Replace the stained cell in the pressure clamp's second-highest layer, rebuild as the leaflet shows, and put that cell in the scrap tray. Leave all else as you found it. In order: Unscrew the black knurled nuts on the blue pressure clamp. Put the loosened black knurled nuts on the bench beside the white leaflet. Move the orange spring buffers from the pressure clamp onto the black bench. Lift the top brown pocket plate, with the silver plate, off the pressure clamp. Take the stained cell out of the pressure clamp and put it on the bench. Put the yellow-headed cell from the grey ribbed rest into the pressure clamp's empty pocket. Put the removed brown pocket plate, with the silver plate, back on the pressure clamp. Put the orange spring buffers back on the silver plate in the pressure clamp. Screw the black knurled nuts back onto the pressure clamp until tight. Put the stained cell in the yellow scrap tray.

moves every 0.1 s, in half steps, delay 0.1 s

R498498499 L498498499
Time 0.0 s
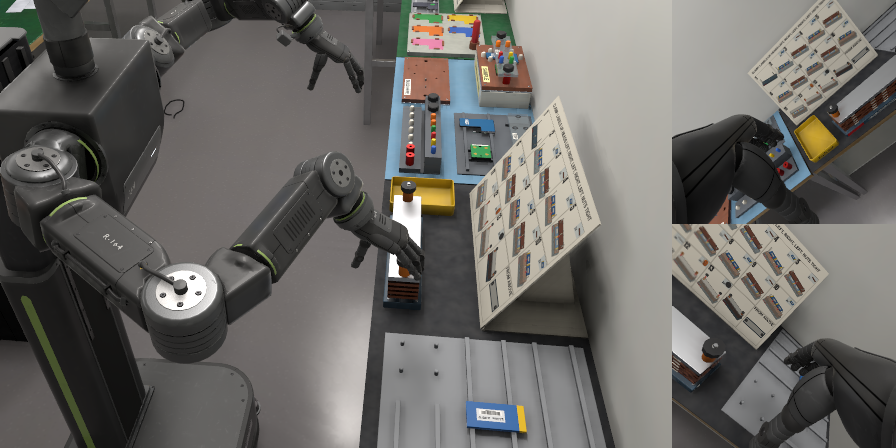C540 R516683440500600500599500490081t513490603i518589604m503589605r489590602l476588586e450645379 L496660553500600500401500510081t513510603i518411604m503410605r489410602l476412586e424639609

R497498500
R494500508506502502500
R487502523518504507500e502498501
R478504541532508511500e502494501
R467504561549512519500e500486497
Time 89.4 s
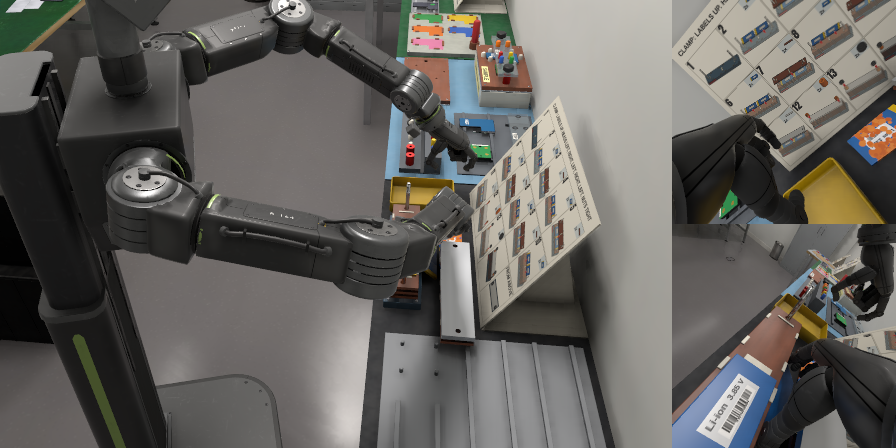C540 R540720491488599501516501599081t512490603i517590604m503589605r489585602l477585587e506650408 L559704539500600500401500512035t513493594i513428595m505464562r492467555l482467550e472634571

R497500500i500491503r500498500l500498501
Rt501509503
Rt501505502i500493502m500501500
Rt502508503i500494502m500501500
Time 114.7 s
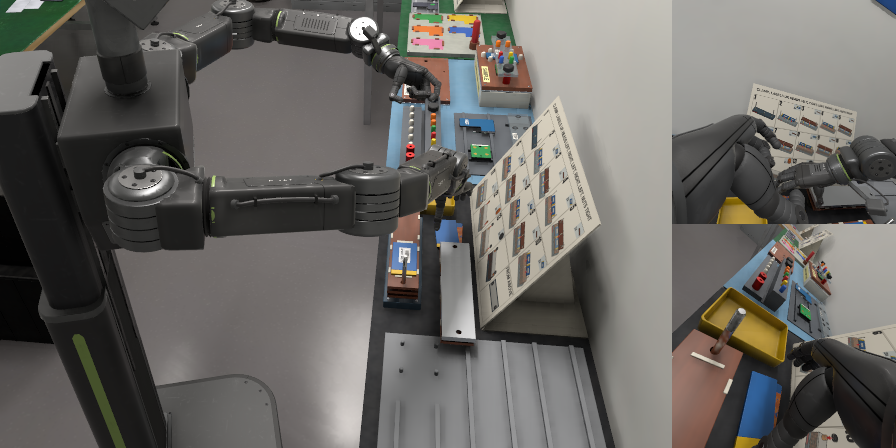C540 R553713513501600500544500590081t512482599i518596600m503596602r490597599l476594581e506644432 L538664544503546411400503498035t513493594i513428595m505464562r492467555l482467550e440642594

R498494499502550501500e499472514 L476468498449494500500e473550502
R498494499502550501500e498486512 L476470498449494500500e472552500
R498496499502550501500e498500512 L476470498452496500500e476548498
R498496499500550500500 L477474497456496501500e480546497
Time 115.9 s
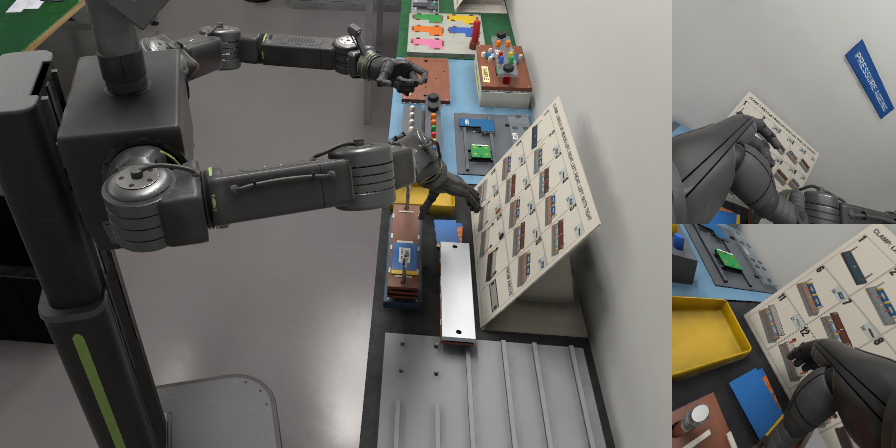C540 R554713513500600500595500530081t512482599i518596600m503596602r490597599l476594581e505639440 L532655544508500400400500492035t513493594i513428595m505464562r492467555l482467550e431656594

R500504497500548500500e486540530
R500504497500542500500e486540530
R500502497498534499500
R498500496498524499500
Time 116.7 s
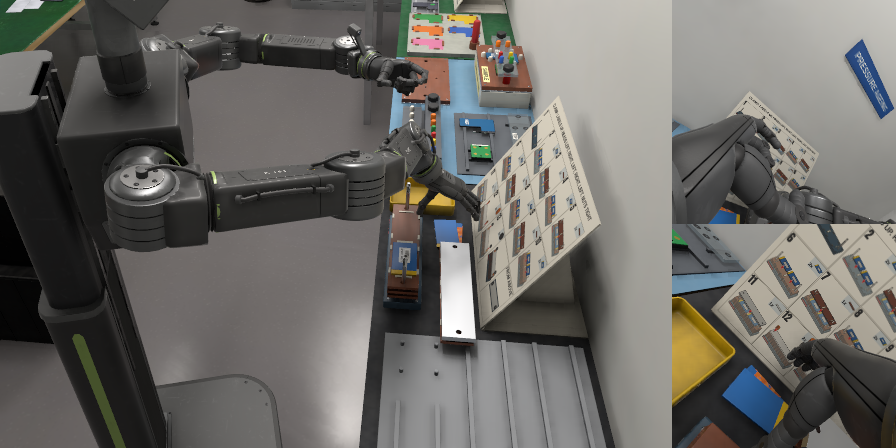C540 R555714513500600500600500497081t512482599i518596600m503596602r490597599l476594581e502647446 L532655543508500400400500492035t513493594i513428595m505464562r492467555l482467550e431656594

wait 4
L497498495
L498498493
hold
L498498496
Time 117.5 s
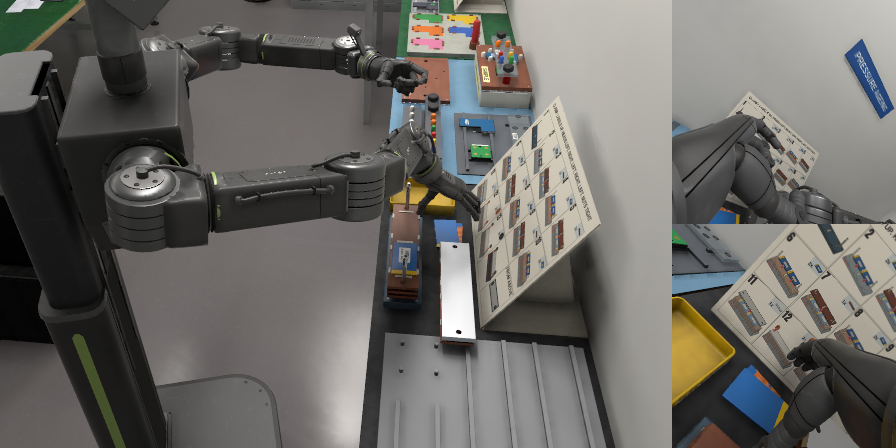C540 R554714513500600500600500497081t512482599i518596600m503596602r490597599l476594581e502647446 L532655543508500400400500492035t513493594i513428595m505464562r492467555l482467550e431656594

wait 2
Rt500501500
Rt500502501i498498501m500491502r500496501
Rt500504502i497496502m500467496r500474502l501487507
Rt501505503i496494503m501446476r501445486l503459506
Rt500505503i496495503m502452462r501444464l506441485
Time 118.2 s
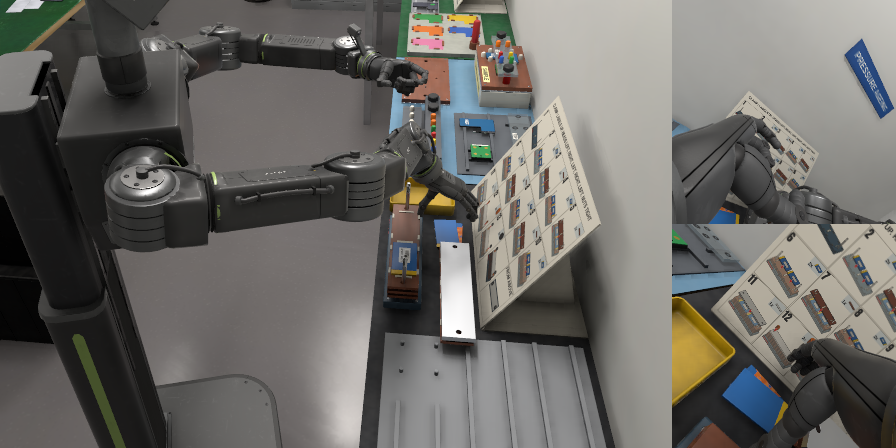C540 R554714513500600500600500497081t512485601i516594602m503575602r490581601l477587586e502647446 L532655543508500400400500492035t513493594i513428595m505464562r492467555l482467550e431656594

Rm502474466r501464459l504454465
Rl503479464
Rm500499493l501497482
Rm500499497l500500493
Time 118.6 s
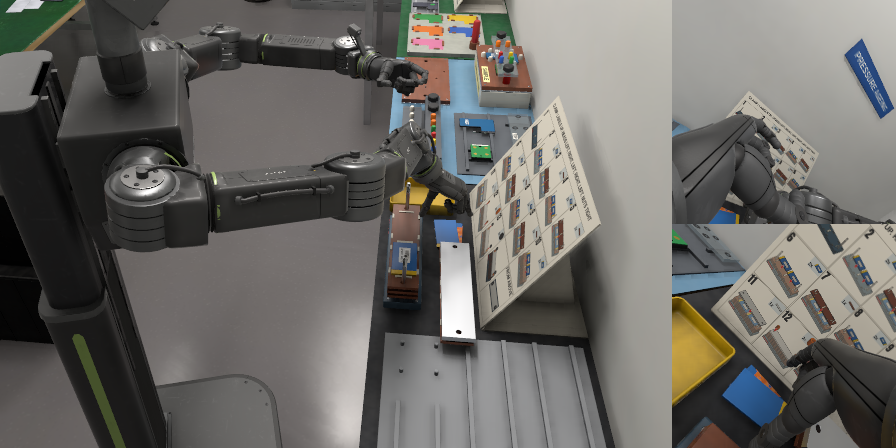C540 R554714513500600500600500497061t512489603i513588604m505537564r491533560l482533555e502647446 L532655543508500400400500492035t513493594i513428595m505464562r492467555l482467550e431656594

Rt500505501i500495501r500501496l500500497
Rt500509501i500490497
Rt500511496i500488492e497512500
Rt500512490i500491489
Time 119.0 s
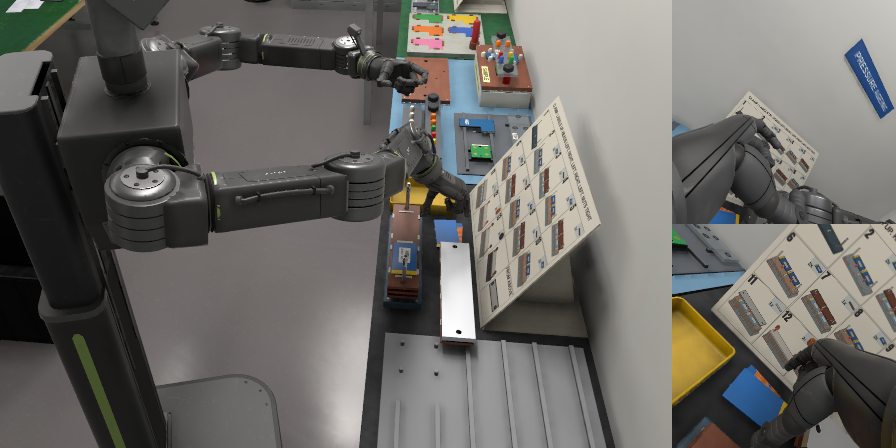C540 R554714513500600500600500497050t513495604i512579605m505536562r491534556l482533550e502647446 L532655543508500400400500492035t513493594i513428595m505464562r492467555l482467550e431656594

R500500497t501510496i500498501l501500499
Rt500500499i500503501l501500500e496516499
Rt500501496i500499497
Rt500502497i501497497e495520496
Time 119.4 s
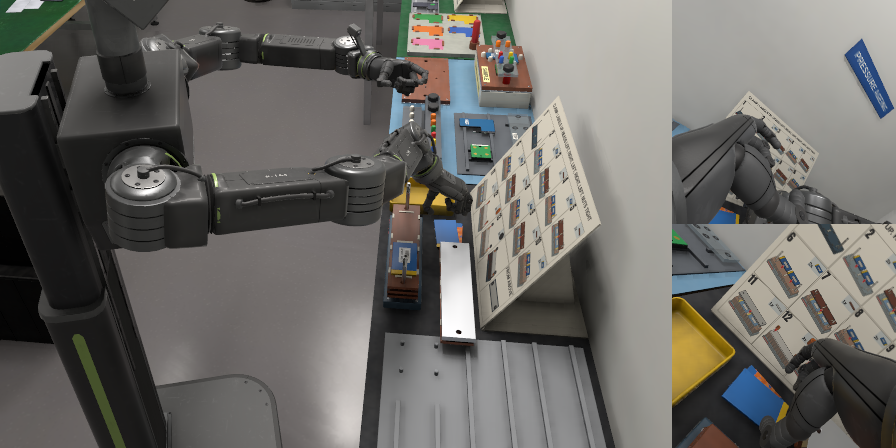C540 R555714513500600500600500497039t513505599i512575601m505536562r491534556l482533550e502649445 L532655543508500400400500492035t513493594i513428595m505464562r492467555l482467550e431656594

Rt500507498i501494499m500500498r500500498l500500498
Rt500500498i500500498m500500501r500499500l500499500
Rt500501500i500498499m500501500l500500499e496516502
Rt500496499i500503498m500500501r500500501l500500501
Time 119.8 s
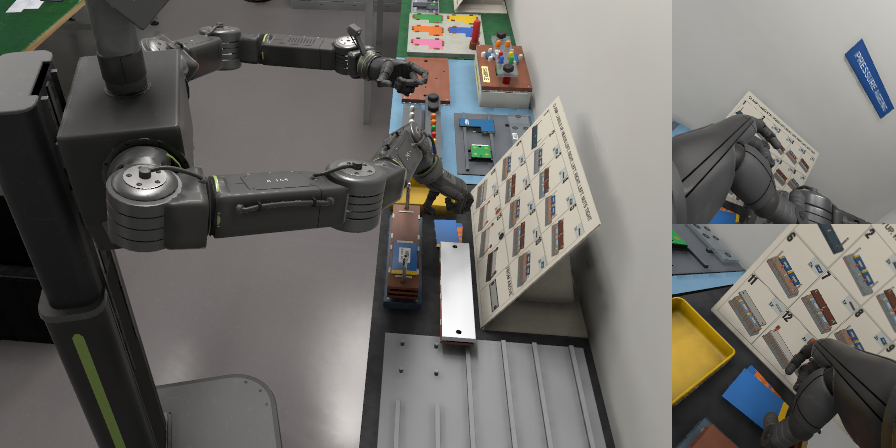C540 R555714513500600500600500497033t513508595i513571597m505536562r491534555l482533549e502651445 L532655543508500400400500492035t513493594i513428595m505464562r492467555l482467550e431656594

R498502496t500499500i500500499
R500514497t500499499i500501499
R500528497501502498500t500500499
R501542498
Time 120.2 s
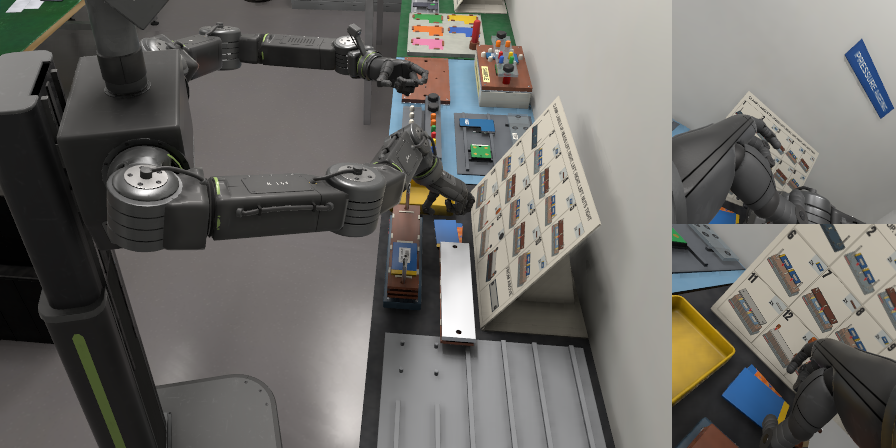C540 R555715513500600500600500497035t513506595i513572595m505536562r491534556l482533550e501653444 L532655543508500400400500492035t513493594i513428595m505464562r492467555l482467550e431656594

R501550498500504500500
R501552498e475544521
R500548497e475546521
R498540496
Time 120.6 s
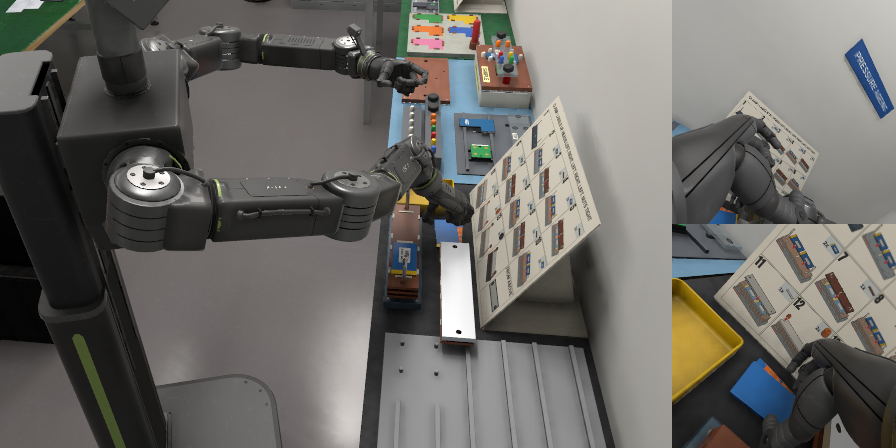C540 R555722513499600500600501495036t513506594i513572595m505536562r491534556l482533550e499657447 L532655543508500400400500492035t513493594i513428595m505464562r492467555l482467550e431656594

R497530498
R497522498
R498514499
R500508497
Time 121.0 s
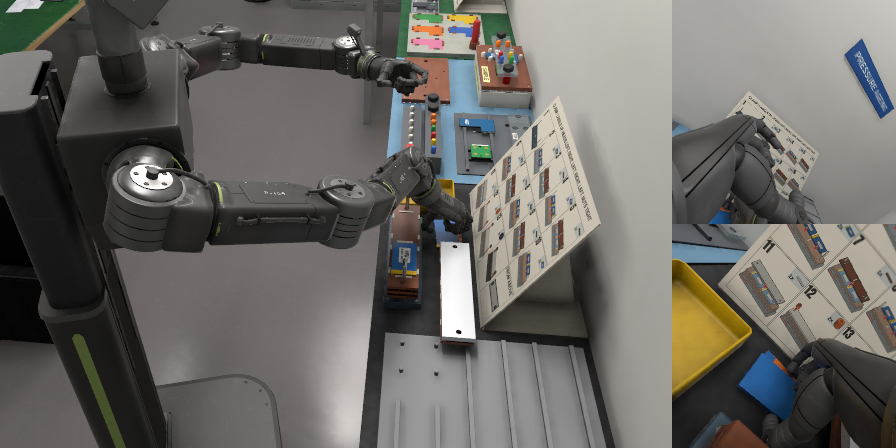C540 R555728513499600500600501495036t513506594i513572595m505536562r491534556l482533550e496662449 L532655543508500400400500492035t513493594i513428595m505464562r492467555l482467550e431656594

hold
Ri500501500
Ri499501500
Ri499502500
Rt500500499
Rt500503497i500497497
R498502496t501509496i501491497
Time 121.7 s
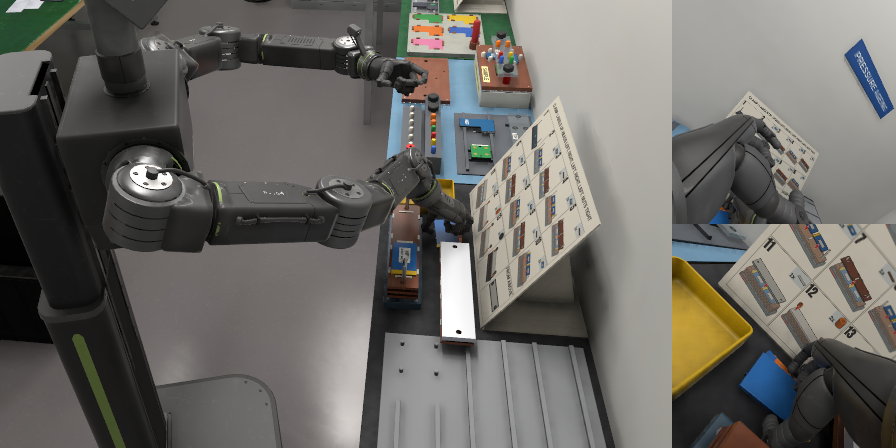C540 R556728513500600500600500495036t513506594i512572594m505536562r491534556l482533550e496663449 L532655543508500400400500492035t513493594i513428595m505464562r492467555l482467550e431656594

Rt501507499i501498499
Rt500504500i500496499m500500499r500500499l500500499
Rm500500498r500500497l500500498
Ri501494498m500500497
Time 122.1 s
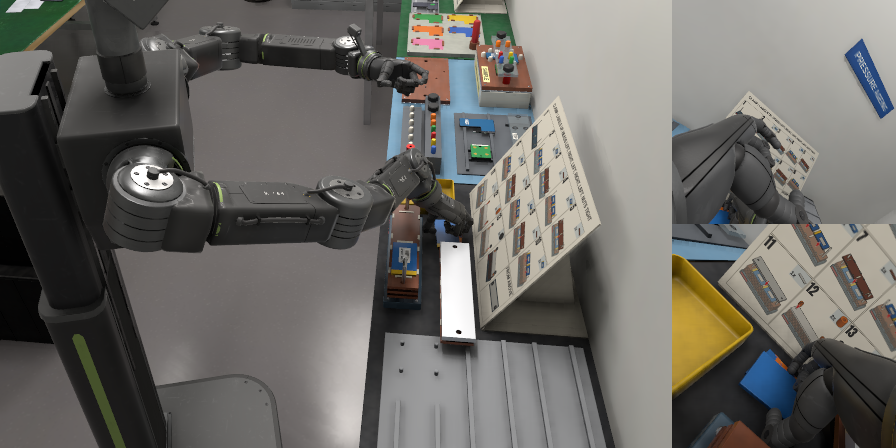C540 R556729513500600500600500495029t513511592i513568592m505536562r491534556l482533550e496663449 L532655543508500400400500492035t513493594i513428595m505464562r492467555l482467550e431656594

R500498497t500505498i501494498l501501498
R500494497i501494499m500500498r500501498
R498490499
R497486498
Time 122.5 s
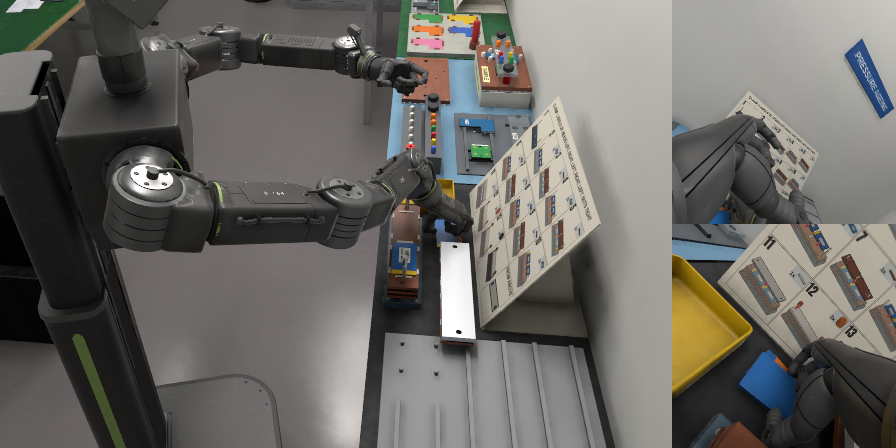C540 R556728513500600500600500495027t513512591i513566591m505537559r491534553l482534547e496663449 L532655543508500400400500492035t513493594i513428595m505464562r492467555l482467550e431656594

R497480498t500505499m500500499
R498468496t500506499i500493498r500500499l500500499
R498460496
R498456496t500508499i501491498m500500498r500500498l500500499
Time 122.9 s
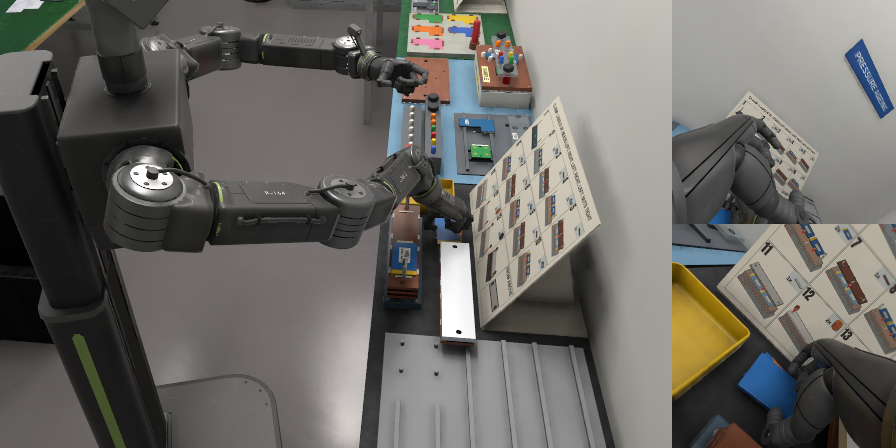C540 R556726513500600500600500495027t513512591i513567592m505537558r491535552l482534547e497662448 L532655543508500400400500492035t513493594i513428595m505464562r492467555l482467550e431656594

R497462498
R498472499t501509498i502490497r500501498l500500499
Rt501511497i501490497m500501499l500500498
Ri501489497m500501498
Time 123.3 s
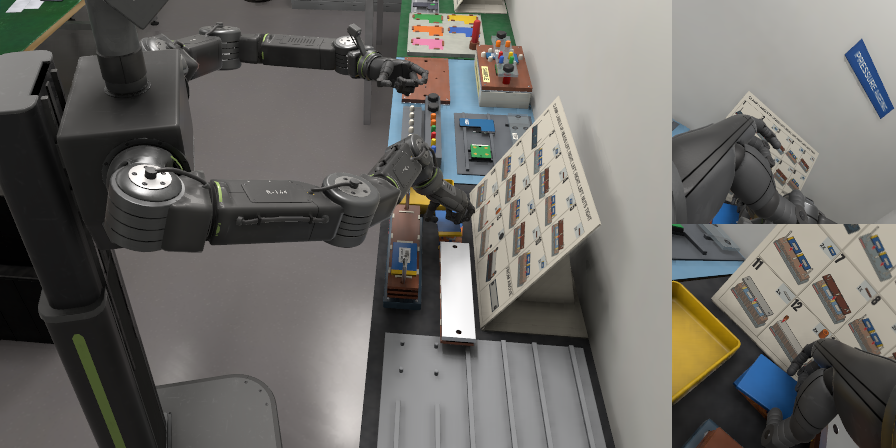C540 R556720513500600500600500495027t513512591i513566592m505537556r492535550l482534546e499659446 L532655543508500400400500492035t513493594i513428595m505464562r492467555l482467550e431656594

Rt501512497i502488496r500500499l500501499
R497498498
Rt500513496i502486495m500500499r500501498l500501499
hold
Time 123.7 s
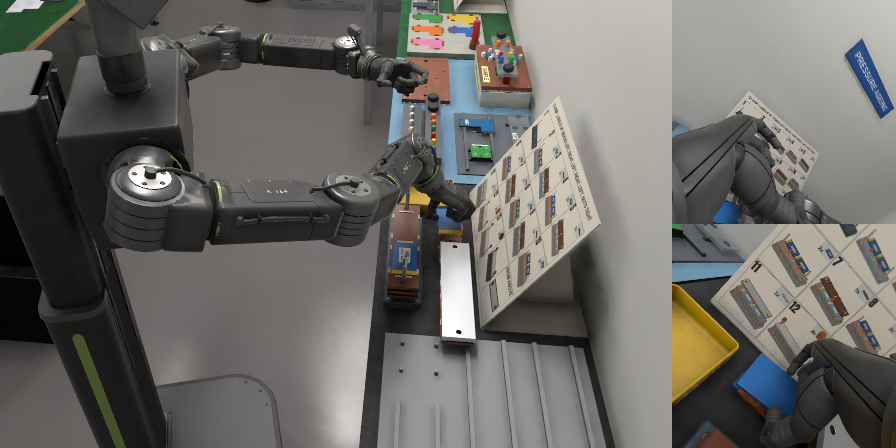C540 R556719513500600500600500495027t514513591i514567592m505538554r492535549l482535544e499659446 L532655543508500400400500492035t513493594i513428595m505464562r492467555l482467550e431656594

Lt500502504i500496505m500500507
Lt502508508i503490509m499491525
Lt502513509i504488509m499468539
Lt502515506i506488505m500449534
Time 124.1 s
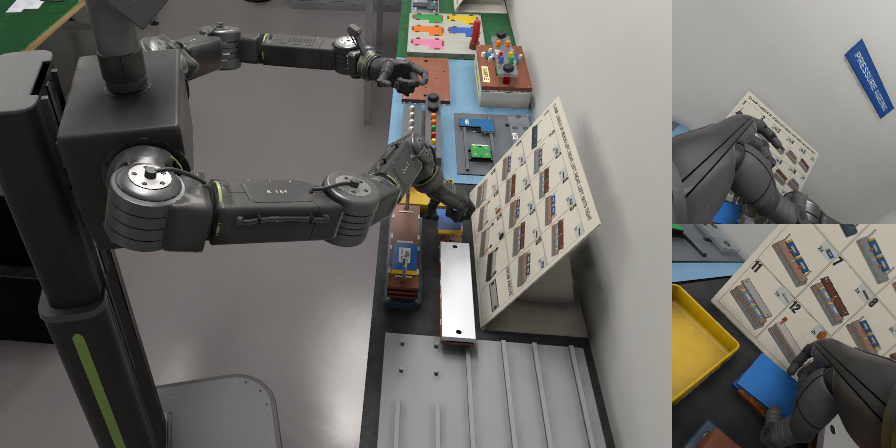C540 R556719513500600500600500495027t514513592i513567592m505538554r492536547l481535543e499659446 L532655543508500400400500492040t513496597i513423600m505464571r492467555l482467550e431656594

Lt499509502i505494501m501456518
Li503497500m501474504
Lt498501500m501490500
hold
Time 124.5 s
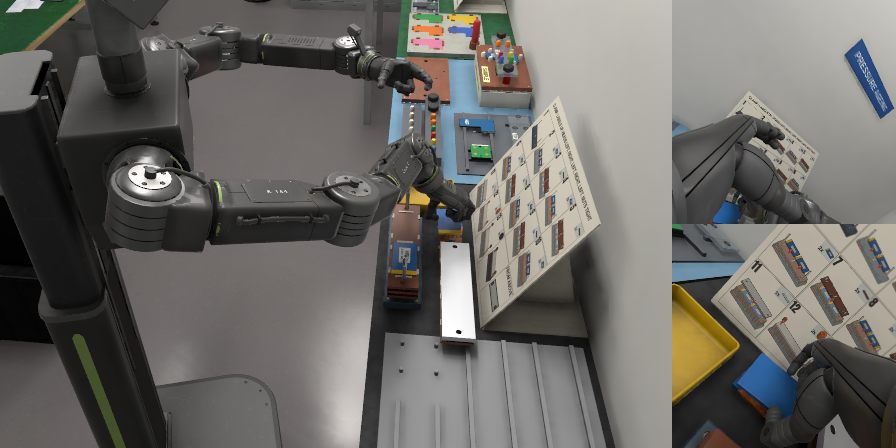C540 R556720513500600500600500495027t514513592i513567592m505538554r492536547l481535543e499659446 L532655543508500400400500492081t514509603i520412604m505414606r492467555l482467550e431656594

hold
hold
R498486496 L497498495501500496500t500492501i500507501m500505499
R498474496 L495498493502500488500t500489501i500512501m500510500
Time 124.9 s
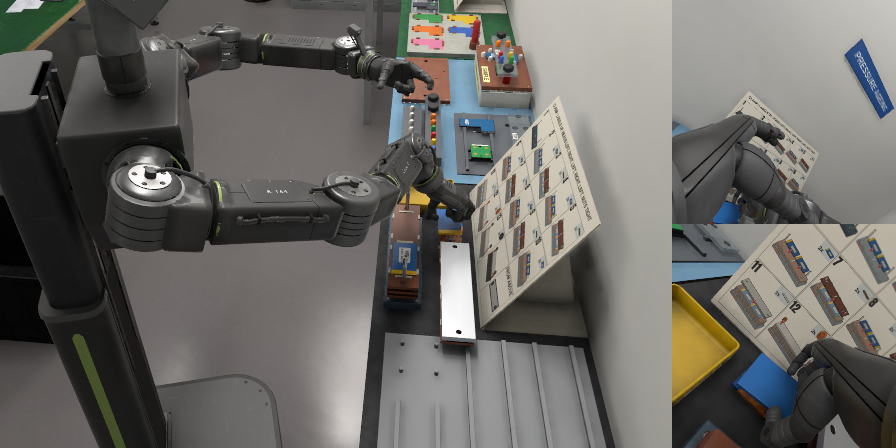C540 R556720513500600500600500495027t514513592i513567592m505538554r492536547l481535543e499659446 L532655543508500400400500492081t512510603i520411604m505410606r492467555l482467550e431656594

R498452493 L496498489502500476500t500488501i500514501m500511500
R498432490e518464481 L493498487502500466500t500488500i500511500m500512500
R494414485e524450473 L493498484502500458500t500488500i500511500m500512500e507570472
R491402480e527432466 L493498484503500454500t500488500i500511500m500512500e507580465
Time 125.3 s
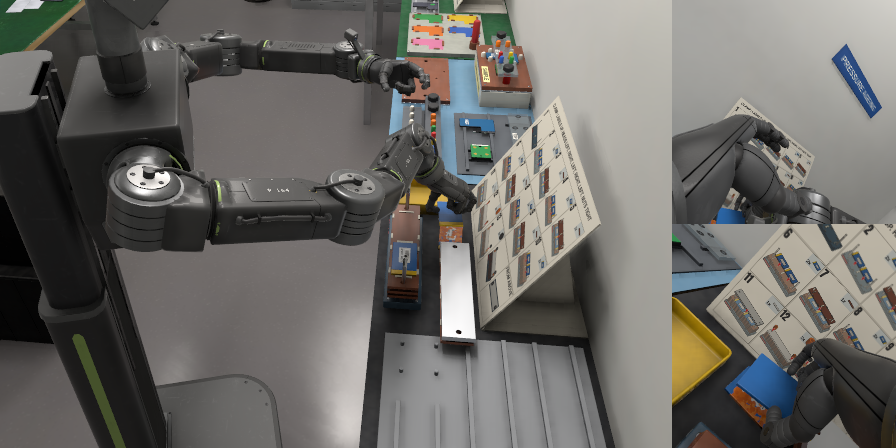C540 R556712512500600500600500495027t514513592i513567592m505538554r492536547l481535543e500657444 L531655542507500400401513493057t513495605i520427606m505424605r492467555l482467550e431660593

R481396472500498500500t498512496m500500499e528416456 L491500483503500451500t500489500i500511500m500512500e512584456
R475396464500496500500e527402447 L491500483503500448500t500496500i500505500m500505500e514584450
R466398453500494500500e523394439 L490500484503498448500t500497500i500504500m500505500e518582445
R460404445499494502500e515390433 L491500483503498448500t500501500m500501500e523580439
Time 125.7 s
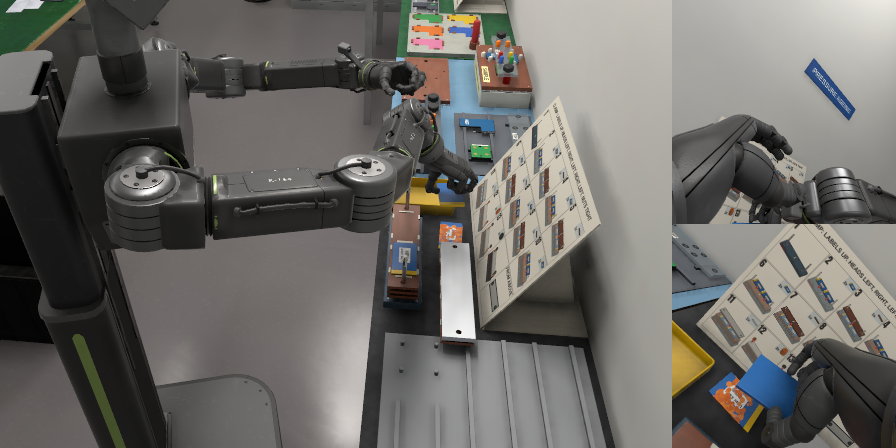C540 R553697508501600500600499496027t513513592i513567592m505538553r492536547l481535543e505645437 L530655539507500400408538493035t513485605i520438606m505436605r492467555l482467550e432672587

R453408437499492502500e509388428 L491500483503500448500t500495499i500504499m500504499r500499499e527574434
R450412432498492503500e499386428 L491500483503500451500t500499500i500501500m500502500r500499500e532568431
R447414429499492504500e489384427 L492498481503500451500t500495499i500502499m500503499e536562429
R445416428499492504500e478384428 L492498478503500451500t501488498i500505499m500506499r500500498l500499498e539556426
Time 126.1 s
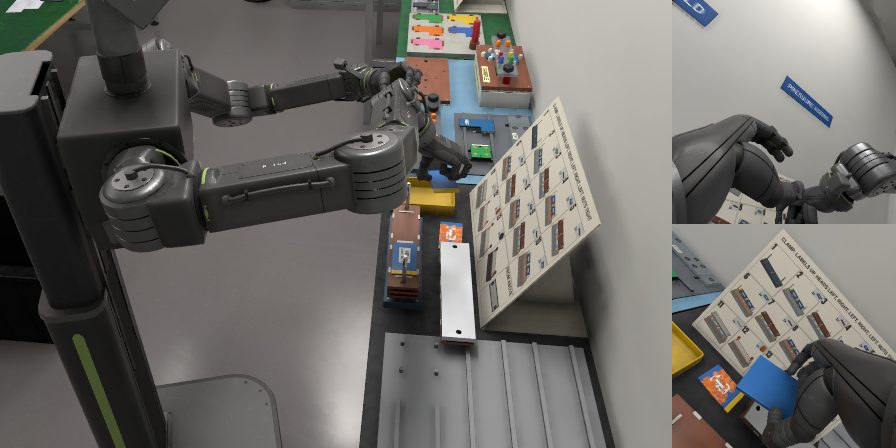C540 R547683499501600500600499500027t513513592i513567592m505538553r492536547l481535543e507628426 L529655537508500400421562494030t513482604i520441605m505439605r492466555l482467550e436683578

R443416427500492503500e468384431 L491498470503500448500t500499500i500499500m500501500r500500501l500500501e543550424
R443416427499490502500e460384432 L491498460503500448500t500503501m500499501r500500501l500500501e545544421
R443416427499490502500e450388434 L493500438503500448500
R445418428498490503500e442394435 L494498418504500450500
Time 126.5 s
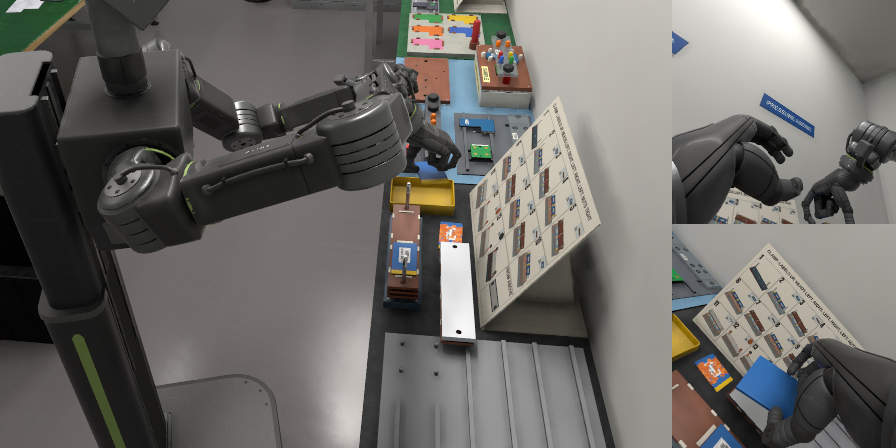C540 R538670488501600501600499505027t513513592i513567592m505538553r492536547l481535543e503610415 L528655533508500400441581495027t513480604i520440605m505440605r492466556l482467550e441692567

R448424433e445416438 L493498403504500450500
R455432441498494503500e453442440 L494498395504500450500
R463446453499494502500e466466450 L494498393504500450500
R473460466 L494498393504500450500
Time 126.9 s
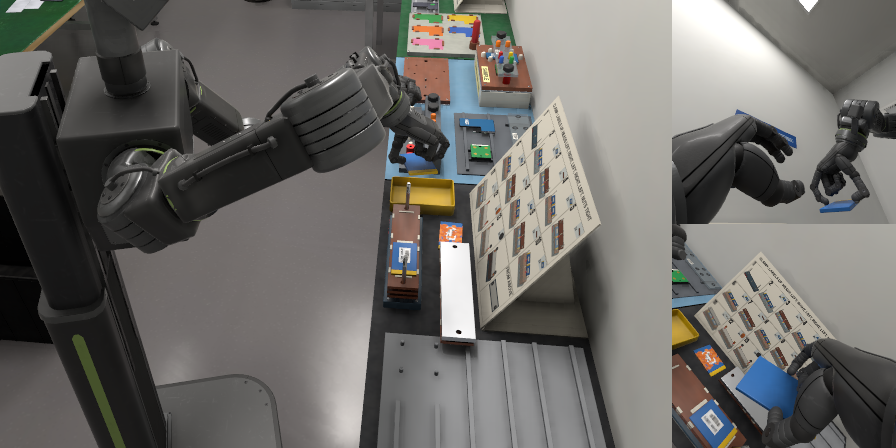C540 R531659479500600500600500509027t513513592i513567592m505538553r492536547l481535543e495595405 L528655518508500400465594497030t513482605i520440605m505440605r492466556l482467550e447696555

R483474479 L494498395503500451500e539502439
L493498403503500454500e536496455
L494498421504502463500e530490473
L495498442502500471500e522490485
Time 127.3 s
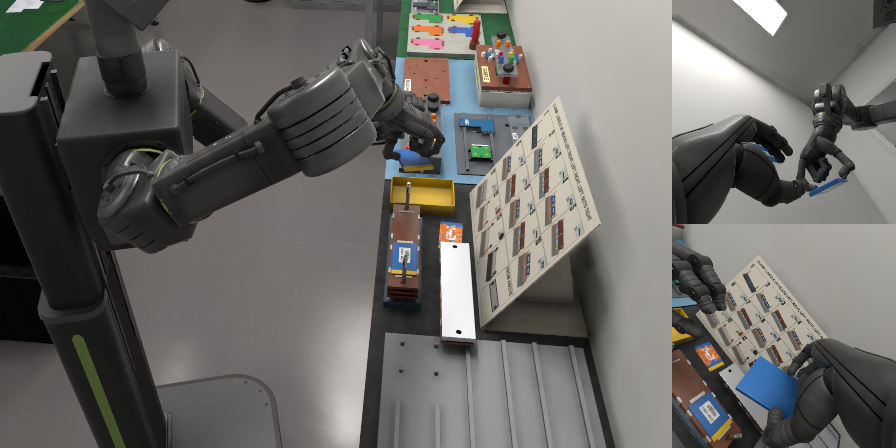C540 R528655475500600500599500511027t513513592i513567592m505538553r492536547l481535543e492593399 L527655502508500400490600499030t513482605i520440605m505440605r492466556l482467550e452698545

L496498463
hold
hold
hold
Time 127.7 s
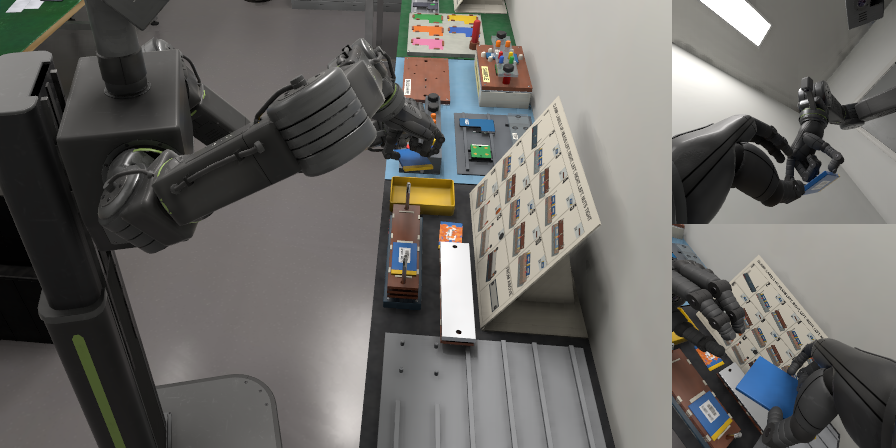C540 R528655475500600500599500511027t513513592i513567592m505538553r492536547l481535543e491592399 L527655496508500400500600500030t513482605i520440605m505440605r492466556l482467550e455697543

hold
hold
hold
L499500502
R499500502 L498500503
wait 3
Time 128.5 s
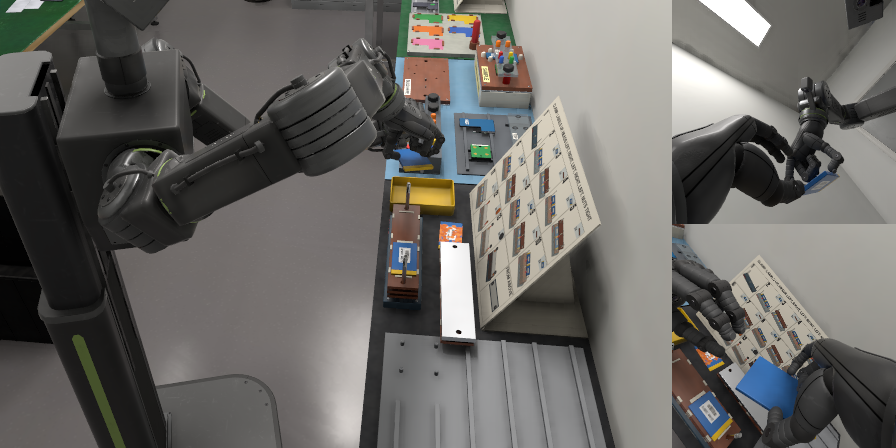C540 R529655475500600500599500511027t513513592i513567592m505538553r492536547l481535543e492592400 L527655497508500400500600500030t513482605i520440605m505440605r492466556l482467550e455697543

hold
L498498493506500499500
L498498486513500500500
L499496476522500502500
L499494466529500502500
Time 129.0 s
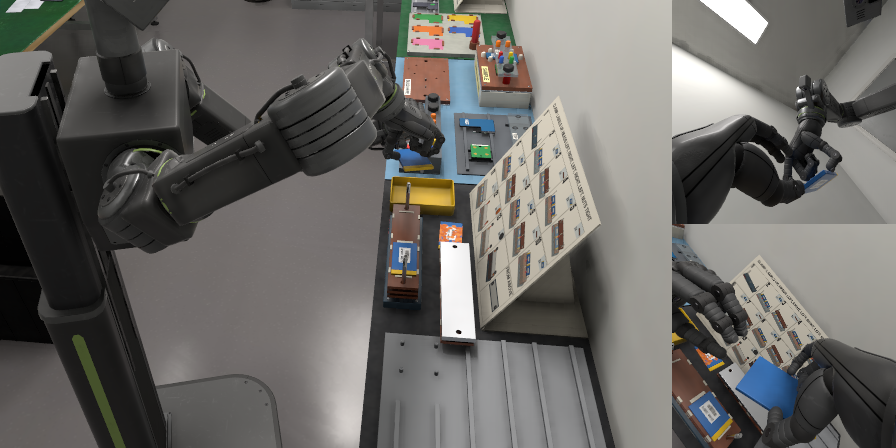C540 R529655475500600500599500511027t513513592i513567592m505538553r492536547l481535543e492593400 L527655496508503400500600503030t513482605i520440605m505440605r492466556l482467550e455696544

L500494462532500502500
L498496460529500502500
L500500462520500501500
L499504463
